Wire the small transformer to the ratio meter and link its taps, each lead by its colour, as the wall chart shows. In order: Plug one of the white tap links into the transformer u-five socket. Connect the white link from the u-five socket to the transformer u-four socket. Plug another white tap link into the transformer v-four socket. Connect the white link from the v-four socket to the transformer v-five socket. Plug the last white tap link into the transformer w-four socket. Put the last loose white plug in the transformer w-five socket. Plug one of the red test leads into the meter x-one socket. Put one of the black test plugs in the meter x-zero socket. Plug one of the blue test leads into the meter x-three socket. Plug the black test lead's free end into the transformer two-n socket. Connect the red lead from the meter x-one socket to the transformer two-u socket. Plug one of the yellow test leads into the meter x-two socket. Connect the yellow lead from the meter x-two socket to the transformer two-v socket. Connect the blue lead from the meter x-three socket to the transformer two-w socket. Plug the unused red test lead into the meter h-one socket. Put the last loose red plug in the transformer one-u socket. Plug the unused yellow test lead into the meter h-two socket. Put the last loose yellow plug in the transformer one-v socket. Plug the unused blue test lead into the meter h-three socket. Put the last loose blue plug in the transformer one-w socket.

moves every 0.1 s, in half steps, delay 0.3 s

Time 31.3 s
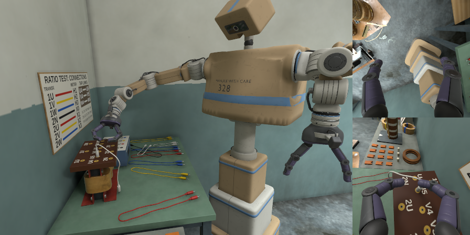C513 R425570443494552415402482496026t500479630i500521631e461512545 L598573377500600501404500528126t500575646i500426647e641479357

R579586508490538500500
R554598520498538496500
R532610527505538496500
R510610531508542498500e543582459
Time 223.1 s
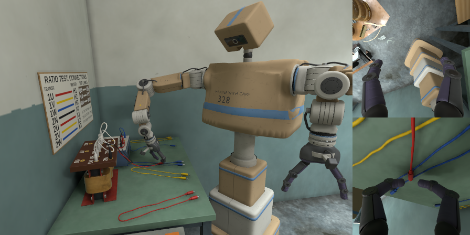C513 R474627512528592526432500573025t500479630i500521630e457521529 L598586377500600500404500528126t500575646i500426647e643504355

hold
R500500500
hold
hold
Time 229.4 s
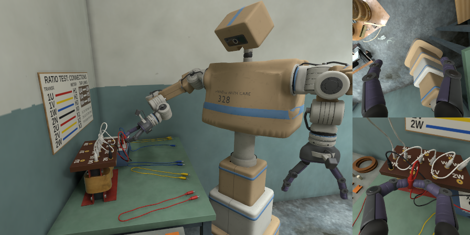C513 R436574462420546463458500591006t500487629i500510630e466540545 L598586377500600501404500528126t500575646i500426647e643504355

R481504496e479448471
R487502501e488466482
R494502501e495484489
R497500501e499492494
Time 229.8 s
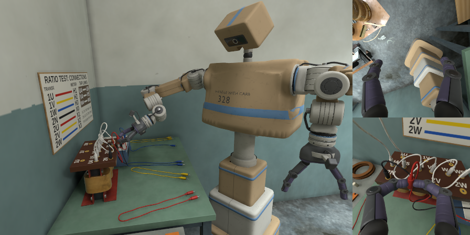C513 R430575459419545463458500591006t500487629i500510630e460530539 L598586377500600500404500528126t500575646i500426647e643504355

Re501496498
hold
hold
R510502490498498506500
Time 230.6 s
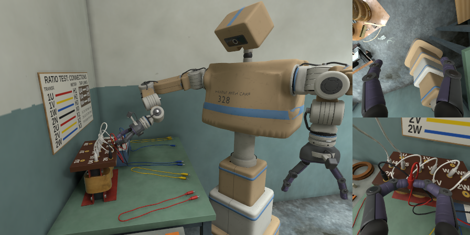C513 R429576457418543462457500591006t500487629i500510630e457519531 L598586377500600500404500528126t500575646i500426647e643504355

R487514498500500510500
R481508499
R478504504
R475500505
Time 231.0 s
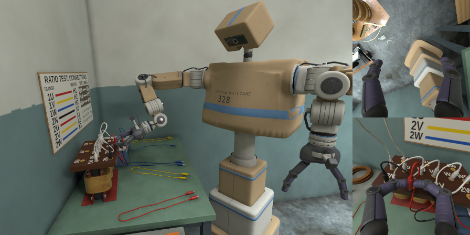C513 R428578456414532461458496591006t500487629i500510630e457512517 L598586377500600500404500528126t500575646i500426647e643504355

R481496504500500500500
R492494502
R503494502500502500500
R508496503
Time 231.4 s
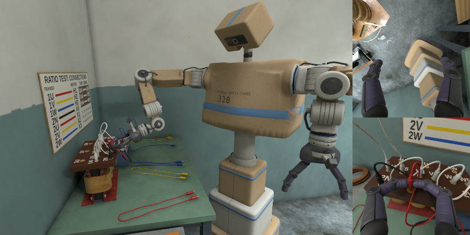C513 R422579456413531462458495591006t500487629i500510630e458506511 L598586377500600500404500528126t500575646i500426647e643504355

hold
R506496502
hold
hold
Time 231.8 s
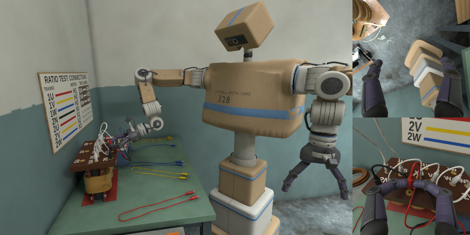C513 R422578456413531462459495591006t500487629i500510630e457507513 L598586377500600501404500528126t500575646i500426647e643504355

R502498501
hold
hold
hold
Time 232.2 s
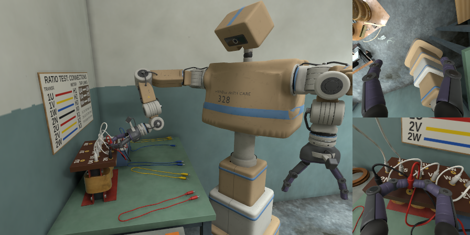C513 R423578456413531462459495591006t500487629i500510630e457508514 L598586377500600501404500528126t500575646i500426647e643504355

R502498501500506500500
R503498502499512502500
R501498506499514502500
R503496502499512502500
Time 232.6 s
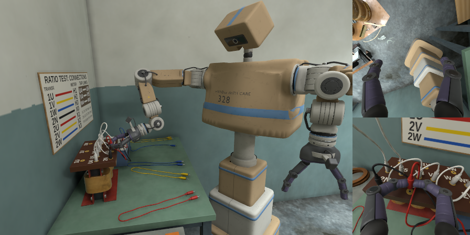C513 R423578456413531462459495591006t500487629i500510630e457508514 L598586377500600501404500528126t500575646i500426647e643504355

R504496501500510500500
R503498502500510500500
R502502501
R502506501
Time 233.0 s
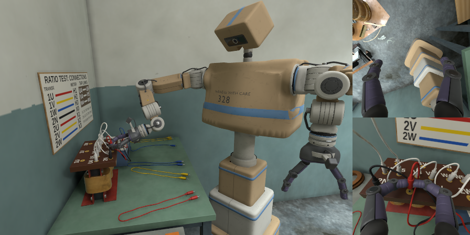C513 R423578456409531471468495595006t500487629i500510630e457521522 L598586377500600501404500528126t500575646i500426647e644504355

R503508499
R502508501
R502510501
R503510502
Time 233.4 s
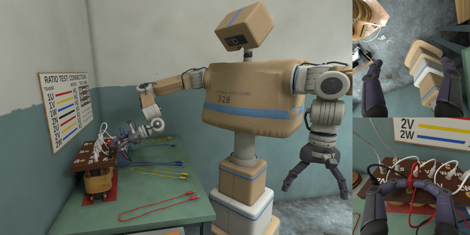C513 R423580456408531475472495596006t500487629i500510630e458526523 L598586377500600500404500528126t500575646i500426647e643504355

R503512502
R502514501
R501516503
R502518504
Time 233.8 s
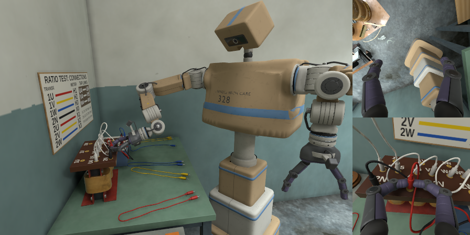C513 R423582456408531475472496596006t500487629i500510630e458525521 L598586377500600500404500528126t500575646i500426647e643504355

R503516502
R503520502
R501498503500500500500
hold
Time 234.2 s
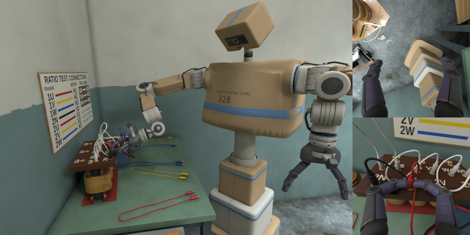C513 R423583456408530475472496596006t500488629i500510630e458525519 L599586377500600501404500528126t500575646i500426647e643504355

hold
hold
hold
R501498503
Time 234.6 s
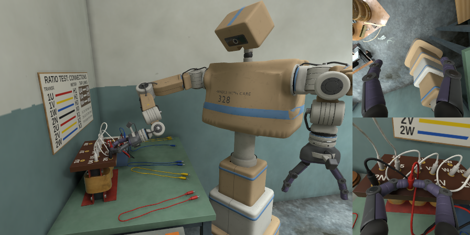C513 R423583456408530475472496596006t500488629i500510630e458525519 L598586377500600501404500528126t500575646i500426647e643504355

R501496503
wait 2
Rt500515491i500477484
Rt500506496i500490493
Rt500495501i500505499
Rt500491502i500511501
Rt500491502i500512501
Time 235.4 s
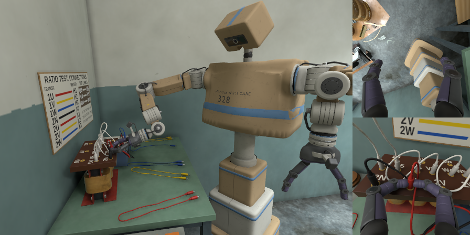C513 R423583456408530475472496596006t500487629i500510630e458525519 L598586377500600501404500528126t500575646i500426647e643504355

Rt500495501i500511502
Rt500499499i500508501
Ri500505501
hold
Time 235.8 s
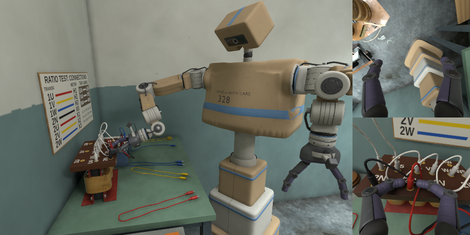C513 R423583456408530475472496596024t500478631i500519630e458525520 L598586377500600500404500528126t500575646i500426647e643504355

hold
R503496502i500500501
R509494504
R518488505i500499501
R528478509i500499500
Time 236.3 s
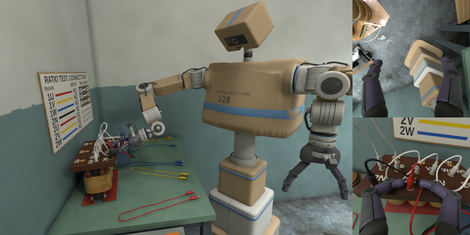C513 R423583456408530475472496596029t500478630i500524630e458525520 L598586377500600501404500528126t500575646i500426647e643504355

R538470512498498499500i500498500
R547466513498498496500
R551474513495496489500
R556496514492492480500i500499499
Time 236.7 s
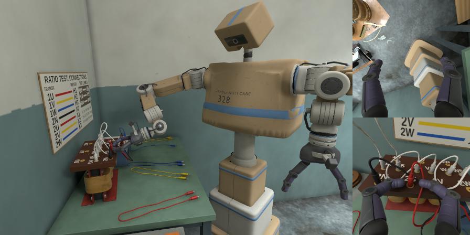C513 R426581457408530475472495596028t500478630i500523631e458528523 L598586377500600501404500528126t500575646i500426647e643504355

R560524512489490470500
R561552510487488462500i500499500
R555560511487488459500
R542550509491492464500
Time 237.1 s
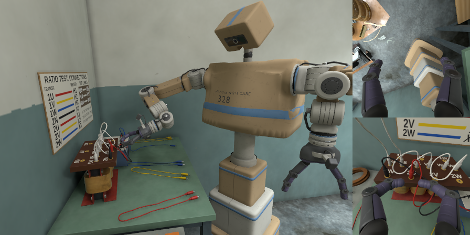C513 R437577460412538471469501595026t500478630i500521631e460533533 L598586377500600501404500528126t500575646i500426647e643504355

R536542508493494468500
R533536505493494471500e528534548
R532526495494494477500e546566549
R523516499497496483500e563588543
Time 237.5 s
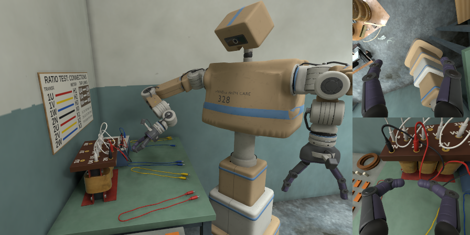C513 R448589462427557461465518592025t500479630i500521631e462534541 L598586377500600501404500528126t500575646i500426647e643504355

R514508505496498488500e569588530
R512508508498500489500e572586515
R509508511498502489500e566576499
R509510508498502489500e555560487
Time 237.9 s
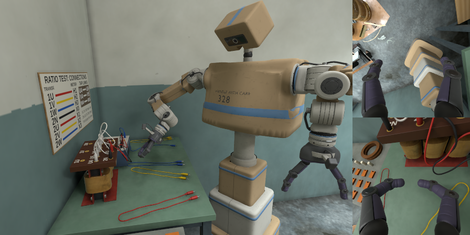C513 R455596461440567457466527590025t500479630i500521631e471547550 L598586377500600501404500528126t500575646i500426647e643504355

R510512510500500490500e541546479
R513512506500500490500e521528480
R518514505499500484500e504510481
R536524508499500470500e479492478
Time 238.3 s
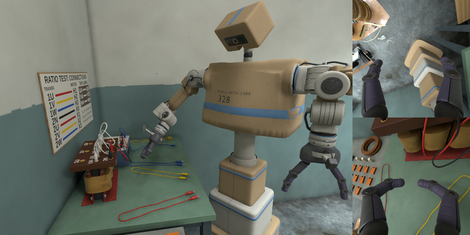C513 R457599463446571455468532589025t500479630i500521631e485562552 L598586377500600501404500528126t500575646i500426647e643504355

R556536514499500456500e462474488
R567540519503502446500e452462496
R570534522507504444500e452456499
R570524522509506445500e456456497
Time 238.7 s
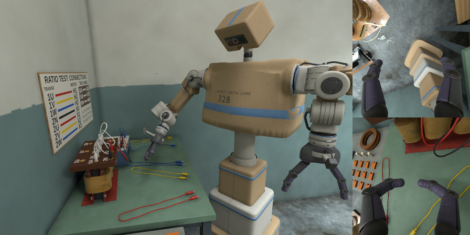C513 R464603464459579454474538588025t500479630i500521631e485563548 L598586377500600500404500528126t500575646i500426647e643504355

R573516521511506445500e461460493
R574510519513506446500e465466488
R574506519516508448500e470470484
R575508522519510448500e476476481
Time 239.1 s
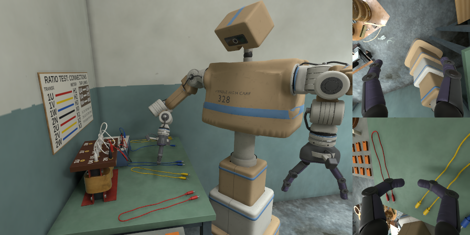C513 R478610468487590457490542590025t500479630i500521631e478557548 L598586377500600500404500528126t500575646i500426647e643504355

R575510522523510448500e480482479
R572516523524510454500e484490477
R571520524525510457500e489494478
R557520520522510464500e494498481
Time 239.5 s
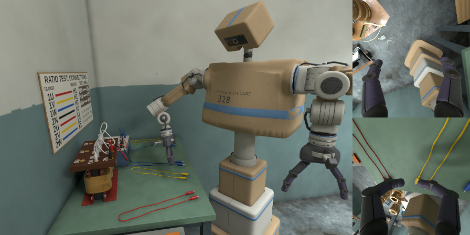C513 R496613473523592469513528595025t500479630i500521631e471550545 L598586377500600500404500528126t500575646i500426647e643504355

R545518516519508472500e495500482
R528512512511504484500e496500488
R515504506506502492500e496498492
R508500506e495494497
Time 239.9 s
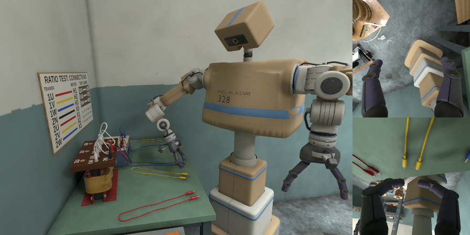C513 R509617477545587481524508597025t500479630i500521631e470549542 L598586377500600500404500528126t500575646i500426647e643504355

Re495494497
hold
hold
R502498501
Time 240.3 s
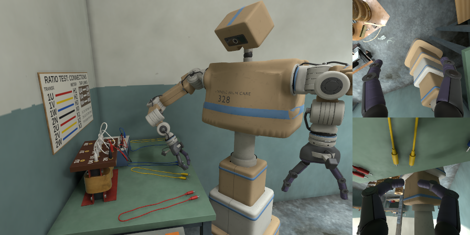C513 R513619479552584486527500596025t500479630i500521631e469549540 L598586377500600500404500528126t500575646i500426647e643504355

hold
R503500499
R511506498501502498500
R521514495501504498500
R534524489500506500500
R542532485498506499500
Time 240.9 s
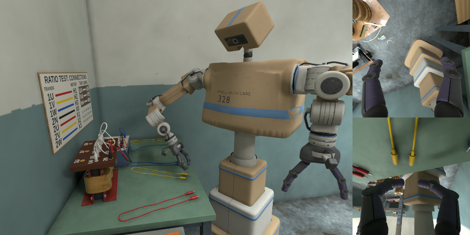C513 R513619479552584485527500596025t500479630i500521631e469548540 L598586377500600500404500528126t500575646i500426647e643504355

R538536490498506499500
R526536494
R506528499
R488520506499502502500
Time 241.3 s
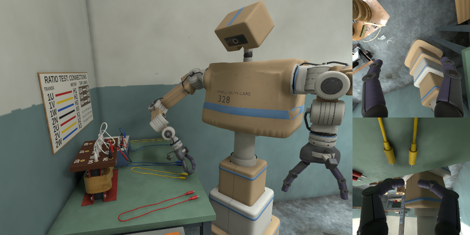C513 R521625476553583484530500595025t500479630i500521631e472553538 L598586377500600500404500528126t500575646i500426647e643504355

R476510510
R469502513
R468498512500500500500
R465498512
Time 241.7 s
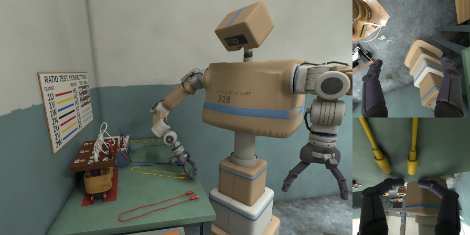C513 R521631476552584483532500595025t500479630i500521631e474556538 L598586377500600501404500528126t500575646i500426647e643504355

R470500511
R475500512
R482500509t500501501
R489500505
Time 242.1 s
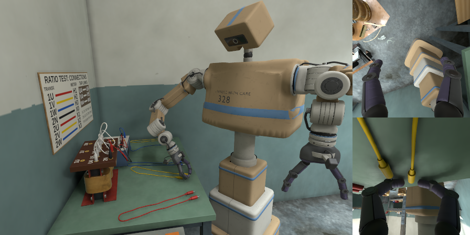C513 R514631478552583482532500595025t500479630i500520631e473554540 L598586377500600501404500528126t500575646i500426647e643504355

hold
hold
R501502503t500499500i500501500
hold
